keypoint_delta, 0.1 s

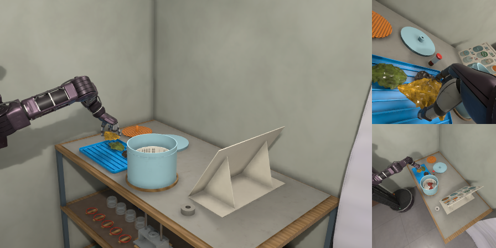R -341 700 1731, -1 100 0, 99 1 14, 48, tips 13 -1 105, 13 83 106, 6 37 57, -8 35 50, -18 34 45. Base. Camera 835, 1 34 94, 100 -4 0

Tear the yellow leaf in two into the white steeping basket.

R537462478515500500485499501t500505501i500496501m500500500r500500500l500500500 B500500500
